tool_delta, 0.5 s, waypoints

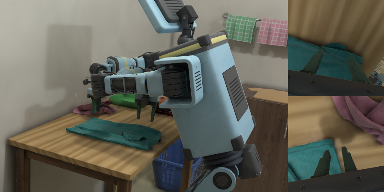R -199 608 1911, 0 100 0, 41 0 91, 28. L 55 594 1806, -1 100 0, 95 0 -32, 60. Base. Camera 1461, 2 26 97, 100 -8 0

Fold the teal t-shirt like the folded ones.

R505491512501500500500 L516505510500500510500 B500500500
